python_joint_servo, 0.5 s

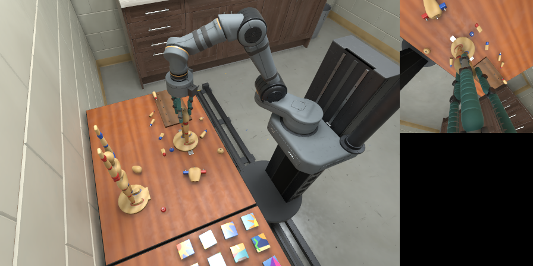R joints 58 -43 21 94 -21 77 -127, 496 -218 204, 1 2 -100, 100 1 1, 48. Torso joints 691. Base. Camera 668 411 920, -23 -56 -79, -93 37 0
arm.servo_j([1.006, -0.753, 0.360, 1.640, -0.360, 1.343, -2.218])
arm.gripper.move(0.048)
torso.move(0.691)
base.move(0.000, 0.000, 0.000)

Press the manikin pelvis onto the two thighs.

arm.servo_j([1.007, -0.755, 0.362, 1.644, -0.357, 1.335, -2.215])
arm.gripper.move(0.039)
